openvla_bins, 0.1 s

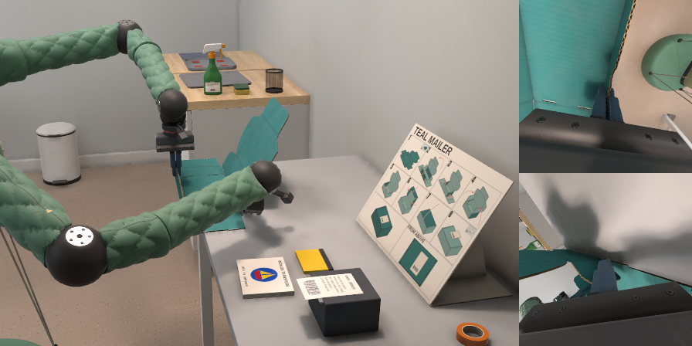R -36 81 1657, -22 33 92, -3 94 -34, 0. L -252 -4 1820, 0 93 36, -98 8 -19, 3. Base. Camera 700, 0 -93 -36

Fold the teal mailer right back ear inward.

118 121 132 127 144 133 1 128 128 128 128 128 128 0 128 128 128
